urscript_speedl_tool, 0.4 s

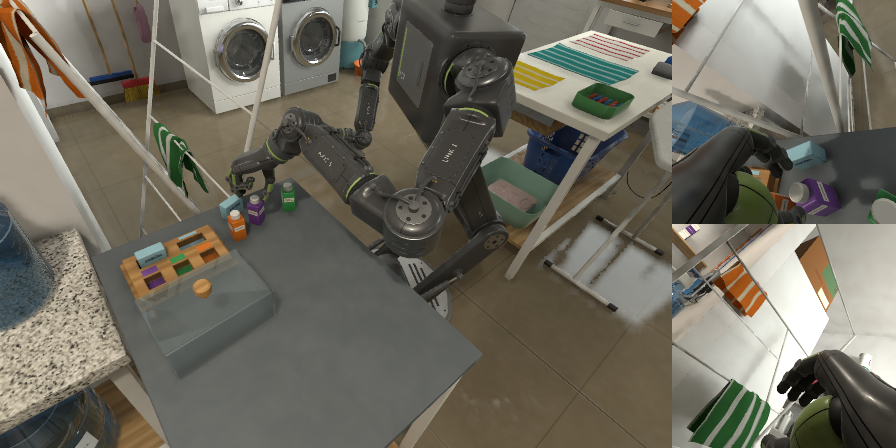R -85 676 1081, -89 42 -18, -41 -91 -8, 45, tips 15 17 125, 21 77 125, 4 77 125, -12 77 122, -28 79 110. L -159 556 660, -9 99 -11, 96 6 -26, 39, tips 16 -21 124, 23 -75 125, 6 -74 125, -10 -41 65, -21 -39 59. Base. Camera 1495, 4 70 72, 100 -6 0

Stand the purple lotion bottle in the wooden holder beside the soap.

speedl(in_tool([0.000, 0.000, 0.000, 0.00, 0.00, 0.00]), a=5) # right
rq_move(136) # right
set_thumb([0.000, 0.000, 0.000]) # right
set_index([0.000, 0.000, 0.000]) # right
set_middle([0.000, 0.000, 0.000]) # right
set_ring([0.000, 0.000, 0.000]) # right
set_little([0.000, 0.000, 0.000]) # right
speedl(in_tool([0.008, 0.003, 0.047, 0.00, 0.01, 0.06]), a=5) # left
rq_move(143) # left
set_thumb([-0.001, 0.011, 0.001]) # left
set_index([0.000, 0.000, 0.000]) # left
set_middle([0.000, -0.003, 0.001]) # left
set_ring([0.000, 0.003, 0.001]) # left
set_little([0.001, 0.000, 0.002]) # left
set_base([0.000, 0.000, 0.000])
